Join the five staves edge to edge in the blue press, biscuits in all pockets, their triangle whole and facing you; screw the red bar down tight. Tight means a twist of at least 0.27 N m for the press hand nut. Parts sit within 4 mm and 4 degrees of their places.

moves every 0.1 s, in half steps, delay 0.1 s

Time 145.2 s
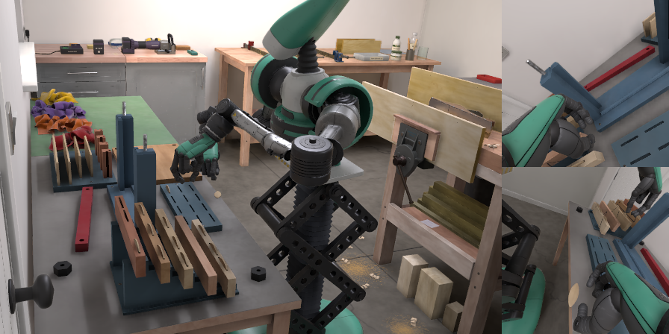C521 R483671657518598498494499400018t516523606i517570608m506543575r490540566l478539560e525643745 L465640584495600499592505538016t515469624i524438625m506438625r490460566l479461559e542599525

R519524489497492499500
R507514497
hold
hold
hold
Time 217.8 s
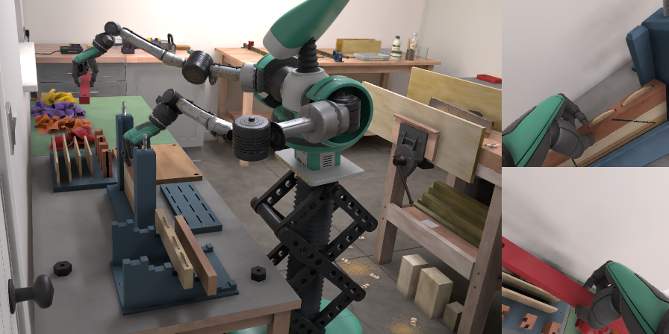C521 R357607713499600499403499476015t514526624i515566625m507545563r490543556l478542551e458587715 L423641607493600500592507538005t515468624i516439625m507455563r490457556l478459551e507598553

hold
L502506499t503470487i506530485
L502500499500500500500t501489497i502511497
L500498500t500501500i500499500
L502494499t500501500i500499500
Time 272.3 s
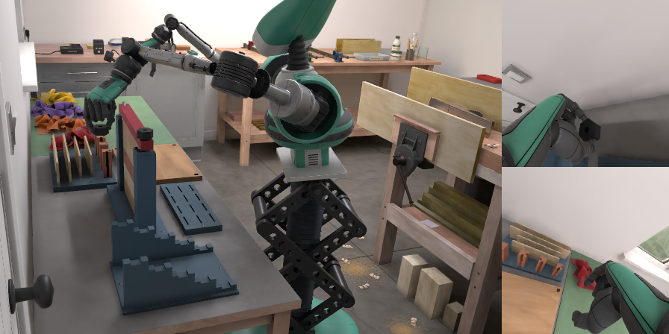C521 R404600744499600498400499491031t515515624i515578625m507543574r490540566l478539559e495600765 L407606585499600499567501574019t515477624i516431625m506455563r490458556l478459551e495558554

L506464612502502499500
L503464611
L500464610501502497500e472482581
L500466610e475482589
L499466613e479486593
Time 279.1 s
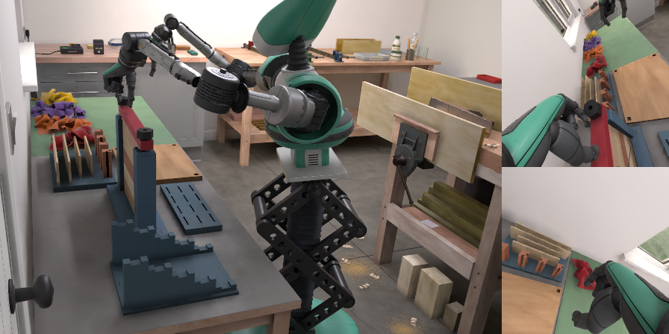C521 R403600743499600498400499491031t515515624i515578625m507543574r490540566l478539559e494600765 L408602638501600500570499429031t515487624i514425625m506457574r490460566l479461559e483571565

L531500547i500494500
L547500525i501500500e509490487
L550498499i502502500e518490472
L544500471i502504500e525496458
L525502453i502507500e523504459
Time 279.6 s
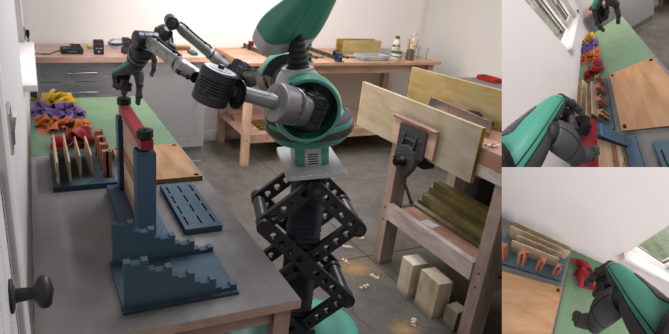C521 R404600744499600497400499491031t515515624i515578625m507543574r490540566l478539559e495600765 L415602646500600499570499428037t515487624i514413625m506457574r490460566l479461559e484569564

L494500443i500508500
L465500448i498508500
L444502469
L441504501i497496500
L453504533i498493500
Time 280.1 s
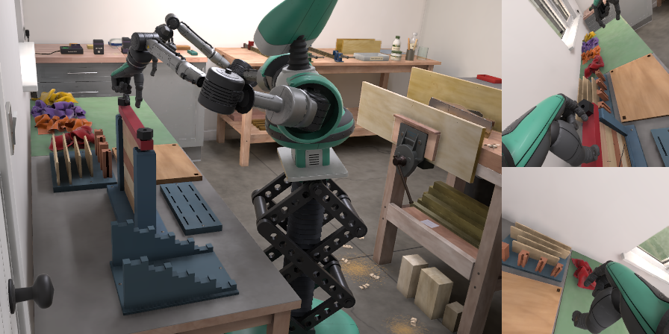C521 R404600743499600498400499491031t515515624i515578625m507543574r490540566l478539559e495600765 L414602636500600500570500428030t515487624i516427625m506457574r490460566l479461559e486570558

L477504550i498491500
L507502554i499491500
L532500545i501495500e496490511
L547500525e510488489
L548498500i502502501e518490472
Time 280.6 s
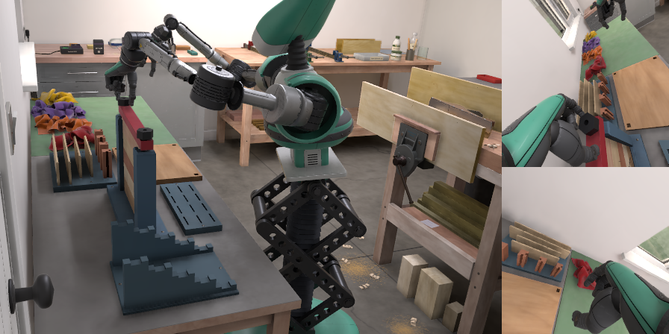C521 R403600744499600497400499491031t515515624i515578625m507543574r490540566l478539559e495600765 L410603645501600499570499428036t515487624i513415625m506457574r490460566l479461559e482570566

L542500472i502504501
L525500453i501507501
L496500444i500509500
L467500447i499509500
L441502468i498503499
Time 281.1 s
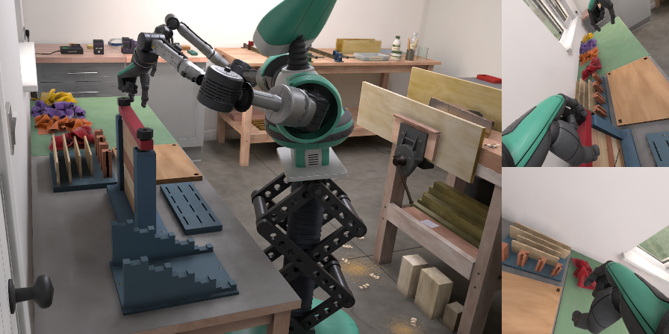C521 R404600744499600497400499491031t515515624i515578625m507543574r490540566l478539559e495600765 L419602640501600499569499427033t515487624i518420626m506457574r490460566l479461559e487570558

L439506502i497497500
L454504534i497494500
L480502551i498491500e478492543
L506500555i499491500e487486530
L524500553
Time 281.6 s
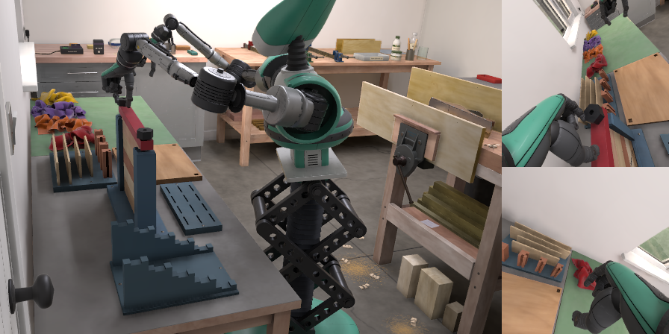C521 R403600744500600498400499491031t515515624i515578625m507543574r490540566l478539559e494600765 L408603641501600499570499429034t515487624i513419625m506457574r490460566l479461559e482570566

L525500548
L507498534i502502500
L481500507
L468500484i501502500
L477500484
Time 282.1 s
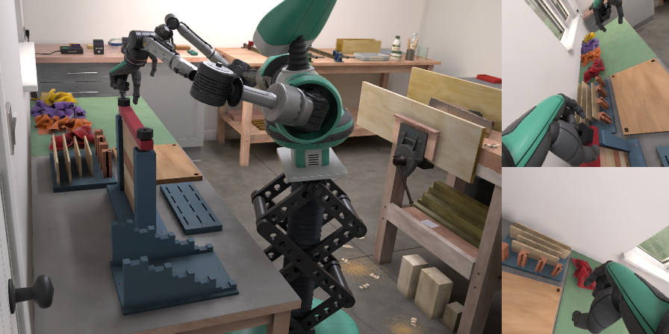C521 R404600744499600497400499491031t515515624i515578625m507543574r490540566l478539559e495600765 L410603649501600499570499428034t515487624i515418625m506457574r490460566l479461559e481569570

hold
L502498499
hold
L499500498500498500500
L500500500500468500500
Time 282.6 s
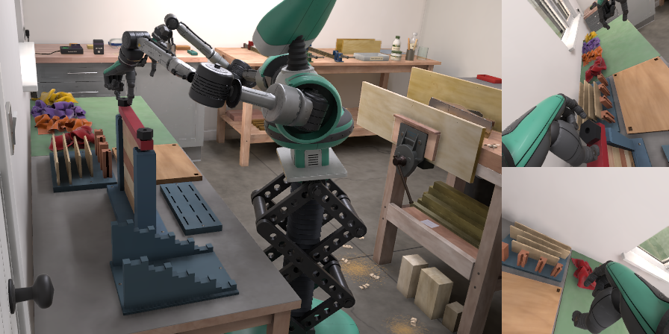C521 R404600744499600497400499491031t515515624i515578625m507543574r490540566l478539559e494600765 L407603647501600499570499428034t515487624i515420625m506457574r490460566l479461559e480570570

L500500500499430498500
L503498501500406500500e512442521
L502498504498400501500
L501498502498398501500
L501502502498400501500
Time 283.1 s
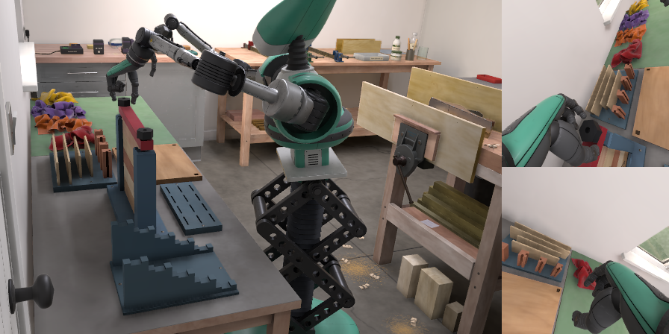C521 R404600744499600498400499491031t515515624i515578625m507543574r490540566l478539559e495600765 L407603647501600499599499485034t515487624i515420625m506457574r490460566l479461559e482559577

L500502500498430501500e495478560
L500502500497468499500
L501502497499492498500
L502500499
hold
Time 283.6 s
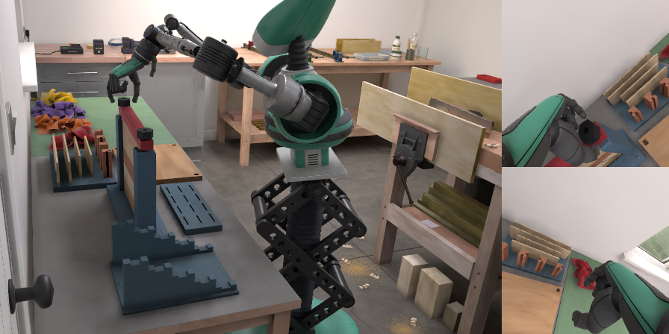C521 R404600744499600497400499491031t515515624i515578625m507543574r490540566l478539559e494600765 L407603647501600499597499525034t515487624i515420625m506457574r490460566l479461559e482556584

Lt500499500i500502500
Lt500495500i500505500
hold
Lt500496500i500505500
Lt500496500i500504500
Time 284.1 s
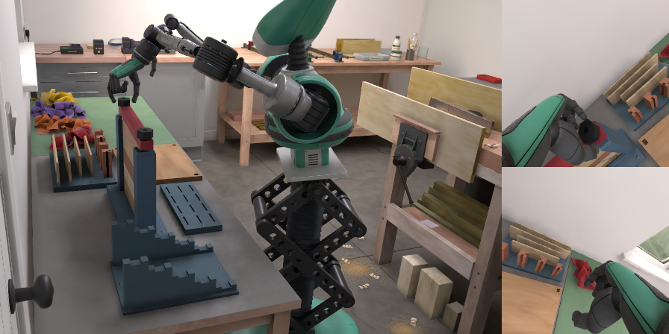C521 R404600744499600497400499491031t515515624i515578625m507543574r490540566l478539559e495600765 L407603647501600499597499525028t515483624i515424625m506457574r490460566l479461559e481556584

Lt500496500i500504500
Lt500496500i500504500
Lt500496500i500504500
Lt500496500i500504500
Lt500489498i501510498l500500499
Lt502474492i504525492m500500497r500500497l500500497
